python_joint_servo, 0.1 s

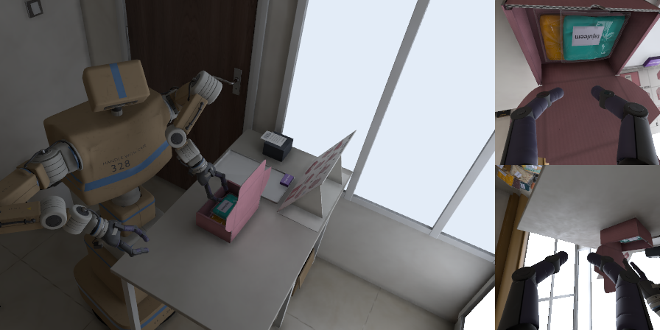R joints 112 74 -103 138 -39 -6 15, 399 -202 195, 51 60 -61, -76 65 1, 26, tips 0 -21 146, 0 21 146. L joints 138 -6 -122 121 -70 7 130, 403 171 167, 48 33 -81, -29 93 20, 39, tips 0 28 146, 0 -28 146. Torso joints 421. Base. Camera 1094 -671 1297, -43 61 -66, 76 64 10
right.servo_j([1.955, 1.287, -1.798, 2.409, -0.689, -0.106, 0.263])
right.gripper.move(0.026)
right.move_thumb(0.000, -0.021, 0.146)
right.move_index(0.000, 0.021, 0.146)
left.servo_j([2.410, -0.103, -2.123, 2.106, -1.229, 0.120, 2.261])
left.gripper.move(0.039)
left.move_thumb(0.000, 0.028, 0.146)
left.move_index(0.000, -0.028, 0.146)
torso.move(0.421)
base.move(0.000, 0.000, 0.000)

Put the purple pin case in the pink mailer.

right.servo_j([1.956, 1.285, -1.797, 2.412, -0.690, -0.109, 0.267])
right.move_index(0.000, 0.022, 0.146)
left.servo_j([2.411, -0.101, -2.123, 2.111, -1.229, 0.118, 2.263])
base.move(-0.005, 0.002, 0.046)
